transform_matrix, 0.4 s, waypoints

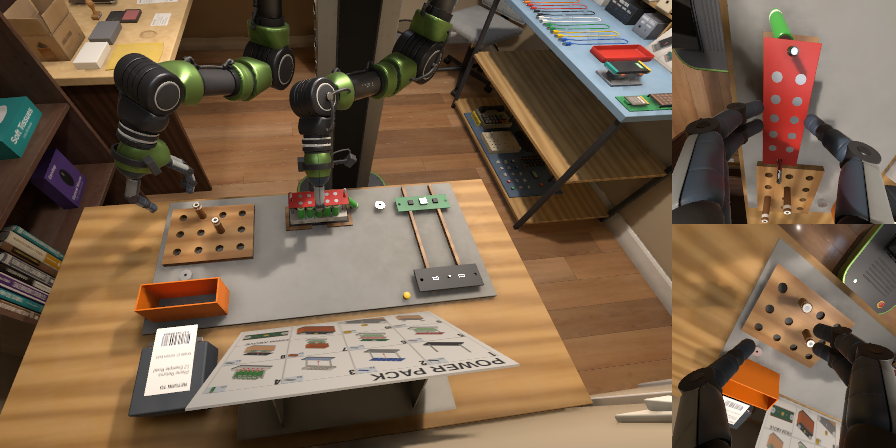R 455 -488 163, 0 0 -100, -63 77 0, 64, tips 0 -41 146, 12 40 147, -12 39 147. L 436 -167 97, -2 -1 -100, 100 0 -2, 44, tips 0 31 146, 12 -30 147, -12 -30 147. Base. Camera 900 -199 688, -54 9 -84, 12 99 3
right matrix: -0.774 -0.634 0.003 0.455 -0.634 0.774 0.004 -0.488 -0.005 0.002 -1.000 0.163; gripper: 0.064; thumb: 0.000 -0.041 0.146; index: 0.012 0.040 0.147; middle: -0.012 0.039 0.147
left matrix: 0.001 1.000 -0.017 0.436 1.000 -0.001 -0.007 -0.167 -0.007 -0.017 -1.000 0.097; gripper: 0.044; thumb: 0.000 0.031 0.146; index: 0.012 -0.030 0.147; middle: -0.012 -0.030 0.147
base: 0.000 0.000 0.000

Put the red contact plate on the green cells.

right middle: -0.012 0.040 0.147
left matrix: 0.001 1.000 -0.017 0.436 1.000 -0.001 -0.007 -0.167 -0.007 -0.016 -1.000 0.097; gripper: 0.052; thumb: 0.000 0.036 0.146; index: 0.012 -0.034 0.147; middle: -0.012 -0.034 0.147
